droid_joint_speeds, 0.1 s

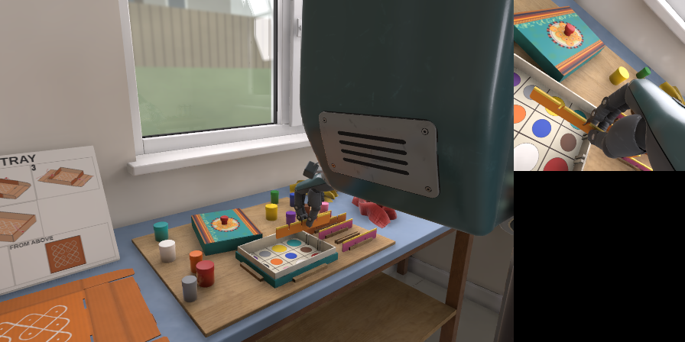R joints -9 41 -11 131 16 -73 35, 420 -210 87, 5 0 -100, 100 -2 5, 0, tips 15 40 124, 24 54 126, 6 54 125, -10 41 58, -22 41 53. Torso joints 703. Base. Camera -124 330 422, 78 -56 -26, -58 -81 -1

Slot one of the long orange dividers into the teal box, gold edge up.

[0.24, -0.47, -0.49, -0.13, -0.60, -0.17, 0.09, 1.00, 0.000, 0.000, 0.000, 0.000, 0.000, 0.000, 0.000, 0.000, 0.000, 0.000, 0.000, 0.000, 0.000, 0.000, 0.000, 0.000, 0.000, 0.000, 0.00]
